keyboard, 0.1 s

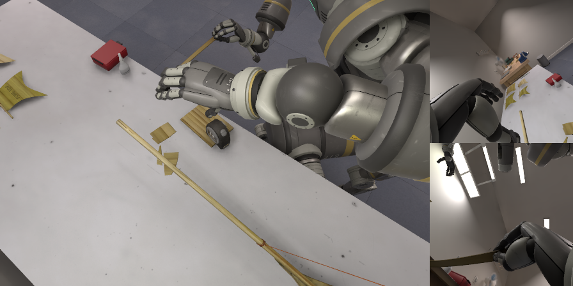R 14 691 803, -94 4 -33, -4 -100 -3, 0, tips 14 35 103, 18 44 106, 2 42 105, -10 38 102, -23 40 92. L -35 373 292, -41 89 20, 80 45 -39, 66, tips 12 0 104, 18 -79 105, 4 -78 106, -11 -79 102, -23 -80 90. Camera 1466, 1 87 49, 100 -1 0

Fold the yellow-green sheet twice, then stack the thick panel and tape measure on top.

R> a4 f4 w3 i3 e1 l3 thumb -2 -2 2 middle -1 -1 0
